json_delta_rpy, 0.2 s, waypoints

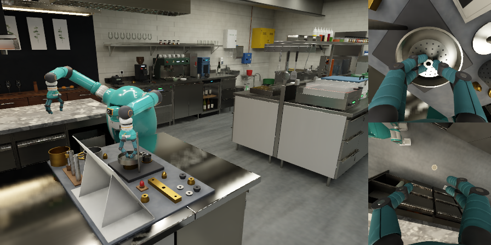R 404 -322 219, 1 0 -100, 100 1 1, 67, tips 0 -43 145, 12 42 146, -12 41 147. L 560 470 104, 0 4 -100, 39 -92 -3, 8, tips 0 13 145, 12 -12 146, -12 -11 146. Base. Camera 1488 1275 658, -85 -44 -30, -46 89 0

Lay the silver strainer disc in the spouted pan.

{"right": {"position": {"x": -0.3, "y": 0.0, "z": 0.1}, "rotation": {"roll": -0.3, "pitch": 0.3, "yaw": 0.1}, "grip": 0.54, "thumb": {"thumb_x": 0.0, "thumb_y": 0.1, "thumb_z": 0.0}, "index": {"index_x": 0.0, "index_y": -0.1, "index_z": 0.0}, "middle": {"middle_x": 0.0, "middle_y": 0.3, "middle_z": 0.0}}, "left": {"position": {"x": 0.0, "y": 0.0, "z": -2.0}, "rotation": {"roll": -0.5, "pitch": 0.0, "yaw": 0.0}, "grip": 0.00, "thumb": {"thumb_x": 0.0, "thumb_y": -13.6, "thumb_z": -6.0}, "index": {"index_x": 0.0, "index_y": 13.9, "index_z": -5.9}, "middle": {"middle_x": 0.0, "middle_y": 9.9, "middle_z": -3.9}}, "base": {"forward": 0.1, "left": 0.0, "turn_left": 0.0}}
